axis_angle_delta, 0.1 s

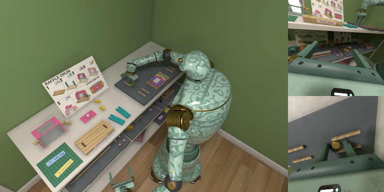R 594 -138 34, 0 0 -100, 96 -26 0, 46. L 282 506 -25, 77 -64 -7, -64 -77 -4, 110. Base. Camera 10 786 1132, 29 -59 -75, -87 -49 4

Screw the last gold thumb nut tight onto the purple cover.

right position: 0.0 0.0 -0.1; rotation: 0.39 0.92 -0.06 0.1; gripper: 1.8
left position: 0.0 0.0 0.0
